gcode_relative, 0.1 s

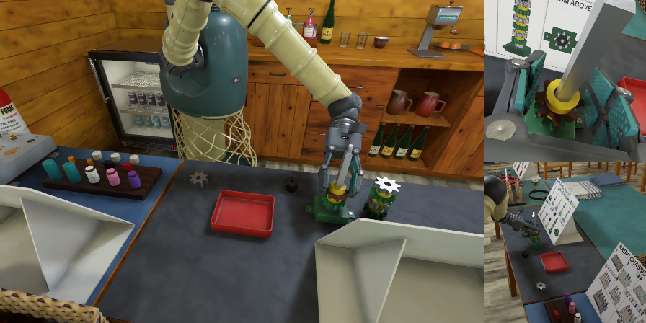R 929 -298 105, 49 -71 -50, -82 -57 1, 57. Camera 1096 -759 500, -60 53 -60, 66 75 0

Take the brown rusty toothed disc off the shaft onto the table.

G91 G1 X0.0 Y0.2 Z6.0 A0.0 B0.0 C0.0 S46.8
